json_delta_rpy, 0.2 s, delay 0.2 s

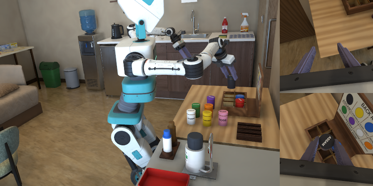R 584 4 995, 42 35 -84, 64 -77 0, 46. L 371 395 1010, 54 -20 -82, -34 -94 0, 70. Base. Camera 262 -1450 1459, -14 93 -35, 99 12 -8

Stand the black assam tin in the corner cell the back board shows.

{"right": {"position": {"x": 25.6, "y": 29.7, "z": -18.4}, "rotation": {"roll": 0.0, "pitch": 0.0, "yaw": -2.9}, "grip": 0.28}}
